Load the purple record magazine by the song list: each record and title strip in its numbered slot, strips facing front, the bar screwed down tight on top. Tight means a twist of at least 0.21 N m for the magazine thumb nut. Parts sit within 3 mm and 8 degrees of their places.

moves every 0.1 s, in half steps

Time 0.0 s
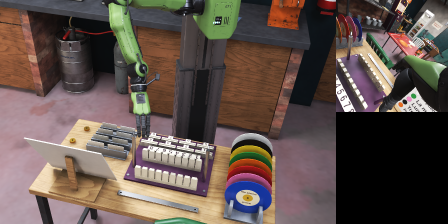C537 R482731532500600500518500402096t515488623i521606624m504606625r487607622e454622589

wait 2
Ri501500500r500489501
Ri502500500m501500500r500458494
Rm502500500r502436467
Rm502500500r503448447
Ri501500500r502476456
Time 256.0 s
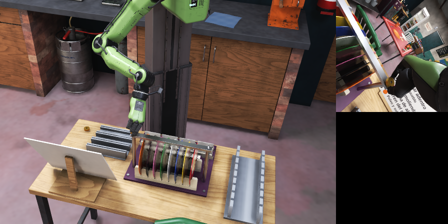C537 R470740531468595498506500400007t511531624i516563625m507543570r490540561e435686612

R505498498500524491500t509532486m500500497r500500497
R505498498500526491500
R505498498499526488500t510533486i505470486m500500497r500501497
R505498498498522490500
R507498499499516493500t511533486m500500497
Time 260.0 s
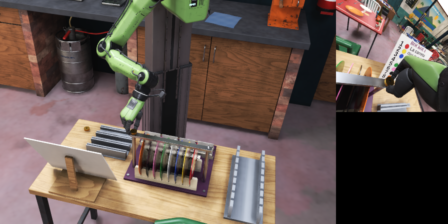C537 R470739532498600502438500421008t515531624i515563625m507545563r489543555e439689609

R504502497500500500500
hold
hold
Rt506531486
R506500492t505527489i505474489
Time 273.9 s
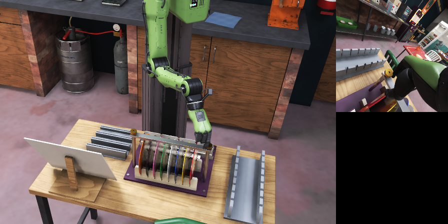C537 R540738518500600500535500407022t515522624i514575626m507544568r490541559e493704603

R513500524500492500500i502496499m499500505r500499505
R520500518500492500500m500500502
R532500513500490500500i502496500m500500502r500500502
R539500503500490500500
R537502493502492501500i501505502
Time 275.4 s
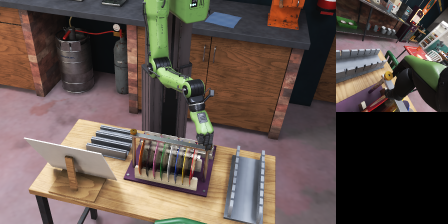C537 R541739516500600500536500407024t515521624i514577626m506543574r490540566e495704601

R491500518i501495499
R498502523500498500500i501494499
R508500526500494500500i502493500
R518500524500492500500i502493500
R525500516500492500500i502494500
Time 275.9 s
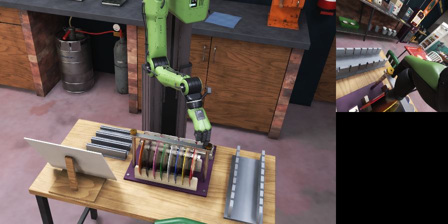C537 R539739521500600500538500407024t515521624i514576625m506543574r490540566e493705605

R539500512501490498500
R542500500500490500500
R534502489i501505501
R518502480i500508501
R507502475i500509501
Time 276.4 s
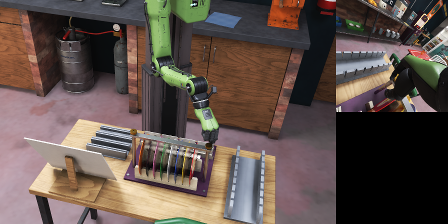C537 R547738521500600500543500410017t516521624i517564624m506543574r490540566e498704604

R498502475500504500500i498511501
R490500475500506500500i498512502
R477500478499508502500i498511501
R470502484500510500500i498506500
R469502494500508500500i498500500
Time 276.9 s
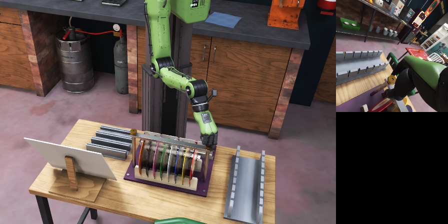C537 R545739516500600500539500408025t516521624i516579626m506543574r490540566e497703600

R476500504500506500500i498498500
R485498513i499496500
R491498515i500495500
R495500520i501494500
R501502522500496500500i502492499
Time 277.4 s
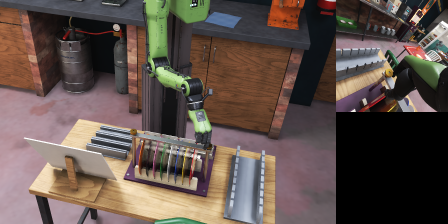C537 R540739518500600500536500407025t515521624i514578626m506543574r490540566e493705603

R511500523500492500500i502492499
R521500521500492500500i502493499
R532500513500492500500
R539502503500490500500
R535502492i501503501
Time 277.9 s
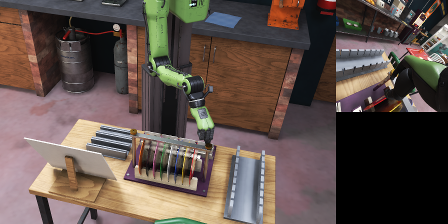C537 R544739523500600499542499409018t515521624i516564624m506543574r490540566e496705606

R524502482502496501500i500507502
R511502476i499509502
R503502475500502500500i498511502
R494502475500506500500i498513501
R483502474500508500500i497513501
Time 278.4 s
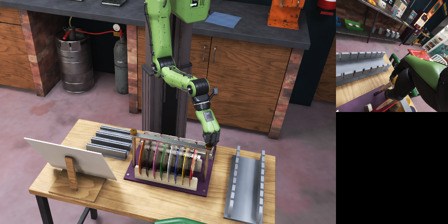C537 R548739519500600500542500409019t516521624i517568625m506543574r490540566e499704602

R473502478499508502500i497512501
R467502487500508500500i497504500
R471500500500508500500i499499500
R482498509i500495500
R489498515i501494500
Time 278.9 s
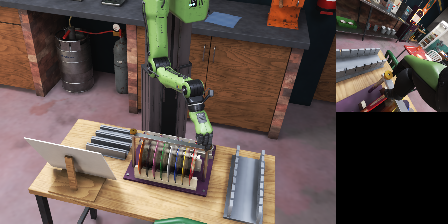C537 R541739517500600500536500407025t515521624i514578626m506543574r490540566e495704601

R491500518i501494499
R497502521500498500500i501493499
R506500525500496500500i501492499
R518500524500492500500i502492499
R528500520500490500500i502491499
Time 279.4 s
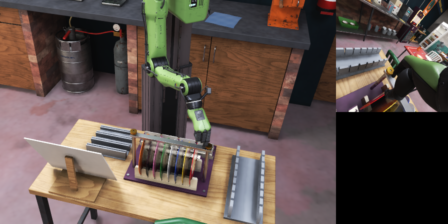C537 R539739521500600500538500407023t515521624i514574625m506543574r490540566e493705605

R539500512500490500500i502493500
R540502499500492500500
R531504486502494501500i501504501
R516504479i500507501
R507502477500500500500i499510502
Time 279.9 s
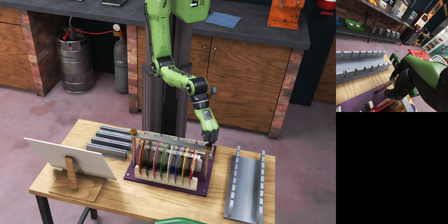C537 R547739521500600500543500410016t516521624i517562623m506543574r490540566e498704604

R498502475500504500500i498513502
R488502474500506500500i498515502
R479502475499508502500i498515502
Ri498512501
R486502493i497504500
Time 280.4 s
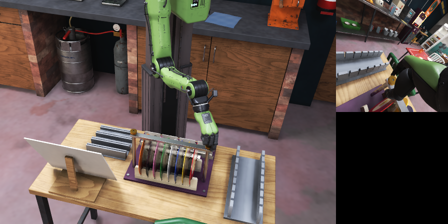C537 R545739516500600500539500408025t516521624i516579626m506543574r490540566e498703600

Ri498497500
R504498502500500500500i499494500
Ri501493499
Ri501493499
Ri501493499
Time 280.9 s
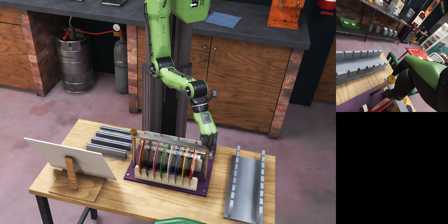C537 R545739516500600500539500408024t515521624i515576626m506543574r490540566e497703600

R492500503500502500500i501493499
R487498505
R484500506499504502500i500492499
R482500509500504500500i500491499
R484500515i501490499
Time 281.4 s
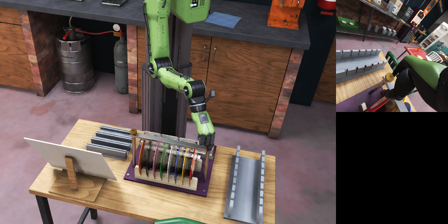C537 R543739516500600500537500407024t515521624i515576625m506543574r490540566e495704601

R488500521i501489499
R495500524500498500500
R506500525500496500500i502489499
R516498523500494500500i502490499
R524500520500492500500i502492499
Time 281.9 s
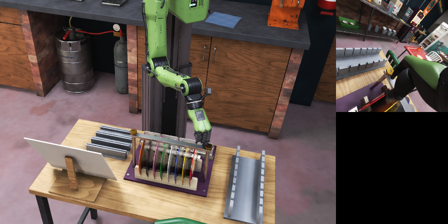C537 R540739521500600500538500408019t515521624i515566625m506543574r490540566e494705605

R530500512500492500500i501498500
R527502504500492500500i501503501
R522502495500494500500i500506501
R519500489500496500500i500508501
R514500484i499510501
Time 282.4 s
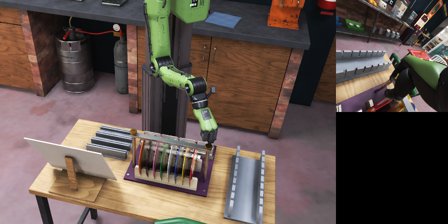C537 R546739522500600500543500410016t516521624i517562624m506543574r490540566e498705605

R511500481i499512502
R504500478i498514502
R495500478500504500500i497513501
R487500481500506500500i497510500
R483500485500506500500
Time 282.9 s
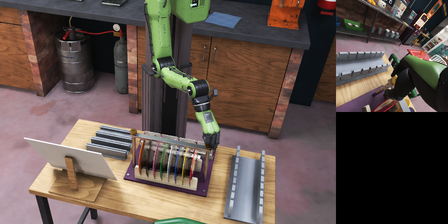C537 R547739517500600500542500409024t516521624i515578625m506543574r490540566e499704601

R488498492i499500500
R496498498500502500500i501495500
Ri501493500
Ri501493500
Ri501492500
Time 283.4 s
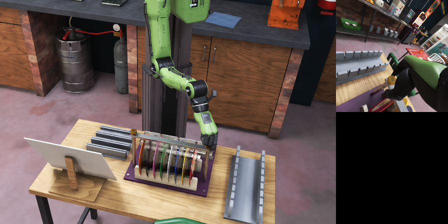C537 R545739516500600500540500408024t515521624i515577626m506543574r490540566e498703600

R497500501i501492500
R493500501500502500500i501492499
R488500501500504500500i500492499
R486502502500504500500i500491499
R485502504502504501500i500491499
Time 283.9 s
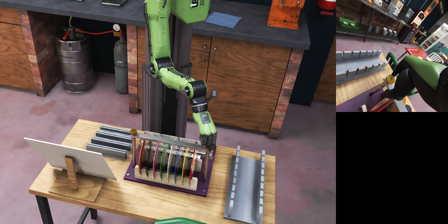C537 R544739515500600499539499408023t515521624i515576626m506543574r490540566e497703600

R484500506502504501500i501490498
R485500508500504500500
R489500510i501490498
R492500512
R496500514
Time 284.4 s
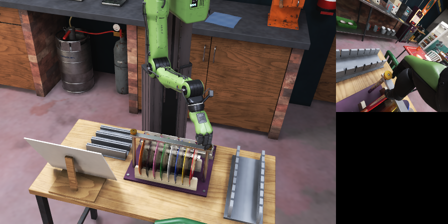C537 R540739516500600500536500407021t515521624i515572625m506543574r490540566e494704601

R498500514
R499498515
R504498515500498500500
R507498514i501497500
R509500513500496500500
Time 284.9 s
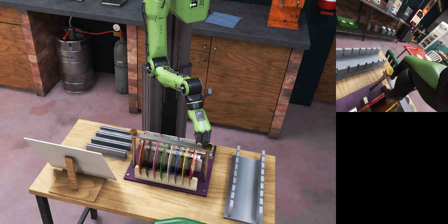C537 R540739520500600500536500407019t516521624i515567624m506543574r490540566e493705604

R512500512i501500501
R515500511500496500500i501502501
R515500509500496500500i501504501
R515502505500496500500i500506501
R517502501500496500500i500508501
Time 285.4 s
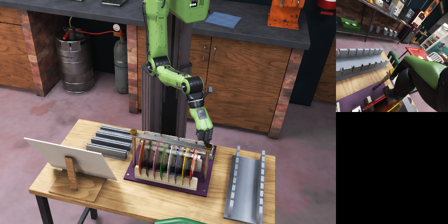C537 R542739522500600500539500408018t516521624i516565624m506543574r490540566e494705606

R518502500500494500500i500510501
R517502497i500511501
R517502492500496500500i499513502
R516502490i499514502
R514502489500498500500i498516502
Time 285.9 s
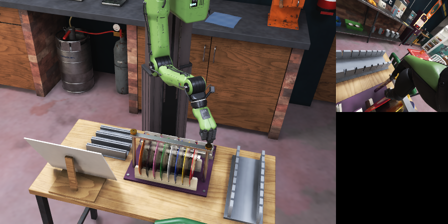C537 R545739522500600500543500410018t516521624i516565624m506543574r490540566e497705605

R511502485i498517502
R509502480i498518501
R500502496500500500500i498520501
Ri497522501
Ri497521501
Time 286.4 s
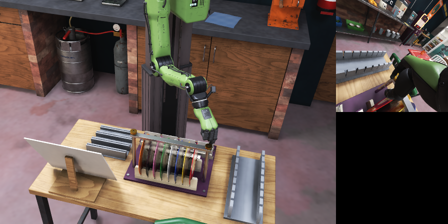C537 R546739523500600500543500410020t516521624i516569625m506543574r490540566e497705605

hold
Ri496520500
hold
hold
R500502496500500500500i496520500
R504502506500498500500
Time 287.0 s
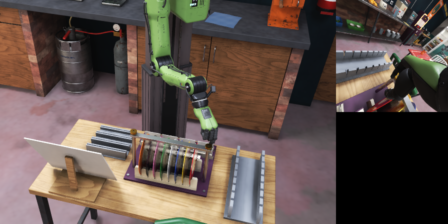C537 R546739524500600500544500410022t516521624i515573625m506543574r490540566e497705606

R510502502499494502500
R518500484498490504500
R522500473497486507500i500498500
R517498468495482511500i502486500
R507498470491476515500i503484500
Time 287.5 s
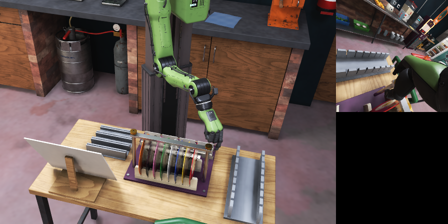C537 R549739520496600498552501414029t516521624i512588625m506543574r490540566e502703602

R498500472486472520500i502488500
R489502477481466522500
R481502484473460525500
R484502492477468520500
R492500498i500499500
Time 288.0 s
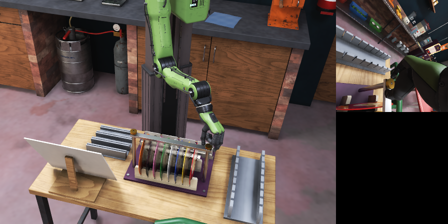C537 R547739513480595477575500434022t516521624i515573625m506543574r490540566e501703601

hold
R500500500500500500500
hold
hold
hold
hold
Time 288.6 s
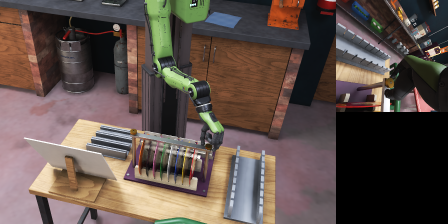C537 R546739513479594474577500436022t516521624i515573626m506543574r490540566e500703601

R502500501
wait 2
Ri500499500
Rt499503501i500495500
hold
Rt500504500i500494500
Rt500506500i500494500
Rt500506500i500494500
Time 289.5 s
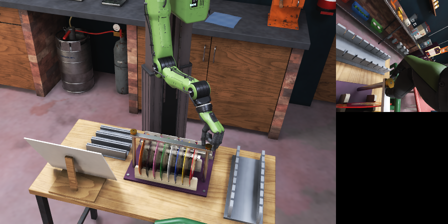C537 R546739513479594474577500436015t515525625i515567626m506543574r490540566e500703601

Ri500494500
Rt501507498i501492498
Rt502520493i503479492m500500498r500500498
R499502502t504531487i506468485m500500497r500500497
Rt504534486i506466484m500500497
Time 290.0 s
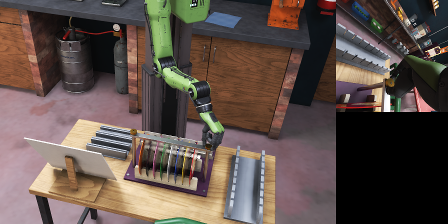C537 R546739513479594474577500436010t514529624i515564625m506543572r490540564e500703602

R499498502504506497500t505534485m500500497r500500497
R498498499511518490500i506467484m500500497r500500497
R499498497516526485500m500500497
R499498497516528485500i505466484m500500497r500500497
R496498498514528484500
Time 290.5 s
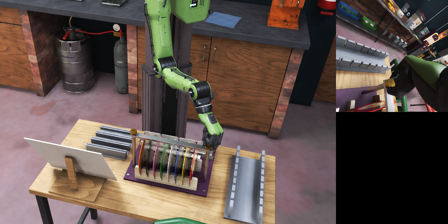C537 R547739513485598488564500423009t511529624i516564625m506543567r490540560e501703599

R495498497511530485500t509534485m500500497r500501497
R495498497510524487500
R496498498506516492500t511534485m500500497r500501498
R496498498503512495500
R497498501503510495500t513534485m500501498r500501499
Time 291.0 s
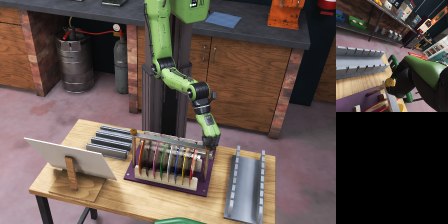C537 R546739513493600496550500413008t511530624i516563625m506543564r490541557e500702598

R501498503504508495500
R503498504504508495500
R505498503503508495500
R505498503503508495500
R505498503503510495500
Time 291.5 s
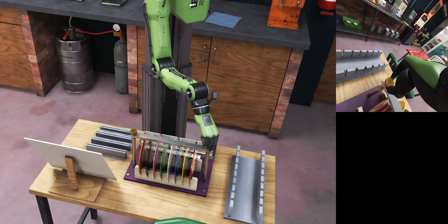C537 R545739513497600499543500410008t512531623i516563625m506544563r490542556e499702597

R505498503503510495500
R505498503503510495500
R505498503503510495500
R505498504501510494500t513533486i506469485m500501500r499501499
R503498504501510494500
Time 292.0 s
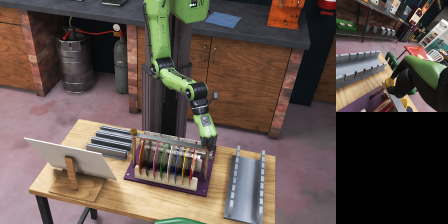C537 R545739513504600501534500406008t511531623i515563625m506545563r490543556e498702598

R504498502503510495500
R505498503503508495500t515532485
R505498503501508494500
R505498503501510494500
R505498503502510492500
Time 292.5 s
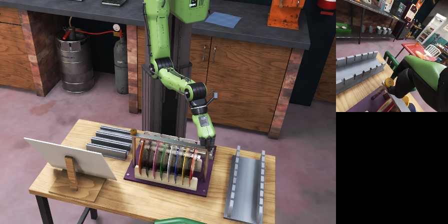C537 R545739513509600503526500403008t511531623i515563625m506545562r489543555e498703598

R505498503501510494500
R505498503501510494500
R505498503502510492500t516532485
R505498503502510492500
R505498503501510494500
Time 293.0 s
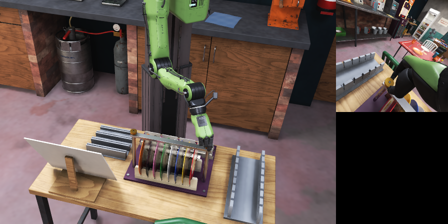C537 R545739513515599503518500402007t511532623i515563625m506545563r489543555e496703599

R506498501501510494500
R506498501502510492500
R506498501502510492500t517532485i506469486
R506498501502510492500
R506498501500510491500
